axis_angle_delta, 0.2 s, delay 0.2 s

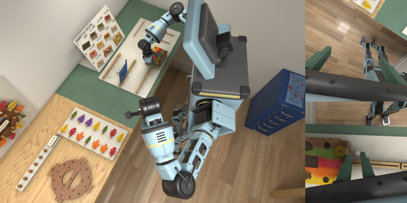R 338 -302 868, -34 0 -94, 0 100 0, 21. L 282 320 1229, 0 0 -100, 0 -100 0, 110. Base. Camera 260 647 2120, 2 -46 -89, -98 -16 6

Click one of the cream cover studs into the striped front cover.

right position: -0.4 0.0 -2.2; rotation: 0.18 -0.76 0.62 0.1
left position: 0.0 0.0 0.0
base: 0.0 0.0 0.0
